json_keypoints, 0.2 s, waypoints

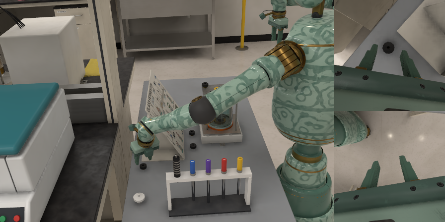R 389 -368 342, 0 0 -100, 87 -49 0, 44. L 476 536 55, 32 -9 -94, -28 -96 -1, 50. Base. Camera -481 1296 982, 63 -60 -50, -72 -70 -6
{"right": {"points": [388.7, -367.6, 461.9, 360.9, -352.2, 341.8, 416.7, -383.7, 341.9]}, "left": {"points": [436.7, 546.1, 167.9, 465.6, 501.9, 54.5, 485.4, 569.2, 55.1]}, "base": [0.0, 0.0, 0.000]}

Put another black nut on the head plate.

{"left": {"points": [437.8, 545.4, 163.3, 466.7, 501.5, 49.9, 486.5, 568.7, 50.6]}}
